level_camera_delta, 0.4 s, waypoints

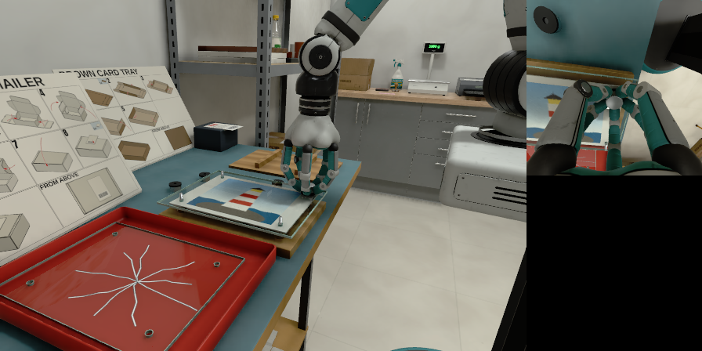R 100 254 643, 0 100 0, 32 0 -95, 21, tips 0 -19 145, 17 -6 146, 11 15 146, -10 14 146, -17 -6 145. Base. Camera 315, 1 34 94, 100 -3 0

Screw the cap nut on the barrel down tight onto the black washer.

R500499500500596500485t500507496i488505493m492490493r508488493l510503494 B500500500
